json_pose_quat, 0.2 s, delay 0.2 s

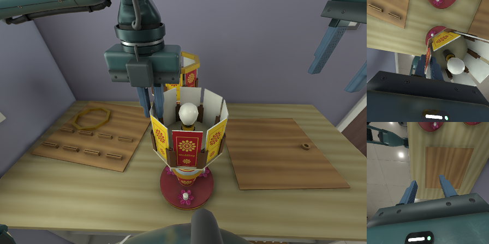R 382 -211 373, 0 0 -100, 93 37 0, 56. L 360 97 290, 1 0 -100, 4 -100 0, 14. Base. Head 6 41. Camera 113 9 483, 75 8 -66, 11 -99 0
{"right": {"position": [0.382, -0.211, 0.373], "rotation": [0.000, -0.559, -0.829, -0.003], "gripper": 0.056}, "left": {"position": [0.360, 0.097, 0.290], "rotation": [0.000, 1.000, 0.021, 0.004], "gripper": 0.014}, "base": [0.000, 0.000, 0.000], "head": [0.110, 0.722]}

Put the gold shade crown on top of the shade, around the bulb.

{"right": {"position": [0.382, -0.211, 0.372]}, "left": {"position": [0.359, 0.097, 0.303], "rotation": [0.001, 1.000, 0.021, 0.004]}, "head": [0.109, 0.722]}
